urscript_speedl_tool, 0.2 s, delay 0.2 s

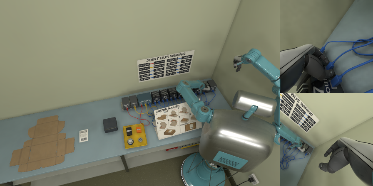R 638 883 916, 16 99 0, -1 0 100, 14, tips 15 26 124, 15 67 126, 7 43 74. L 597 1442 1153, -2 97 22, -98 3 -21, 14, tips 16 -26 124, 15 -68 126, 6 -43 71. Base. Camera 1492, -4 78 63, 100 5 0

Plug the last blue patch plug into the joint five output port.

speedl(in_tool([0.000, 0.000, 0.000, 0.00, 0.00, 0.00]), a=5) # right
rq_move(216) # right
set_thumb([0.000, 0.000, 0.000]) # right
set_index([0.000, 0.000, 0.000]) # right
set_middle([0.000, 0.000, 0.000]) # right
speedl(in_tool([0.021, 0.019, -0.094, 0.06, -0.10, 0.13]), a=5) # left
rq_move(218) # left
set_thumb([0.000, 0.000, 0.000]) # left
set_index([0.000, 0.000, 0.000]) # left
set_middle([0.000, 0.000, 0.000]) # left
set_base([0.000, 0.000, 0.00])
